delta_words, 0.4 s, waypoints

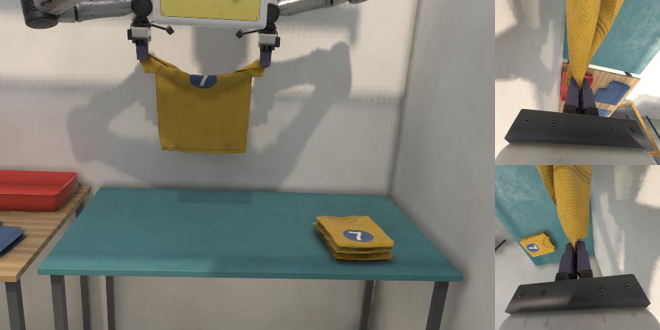R 71 110 1697, -1 100 8, -5 -8 99, 5. L -377 109 1672, 0 100 9, 5 9 -99, 4. Base. Camera 668, 1 29 96, 100 -5 0

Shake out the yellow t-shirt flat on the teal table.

R right 12 up 1 away 7 tipaway 0 close 5 L left 12 up 1 away 8 tipaway 0 close 3
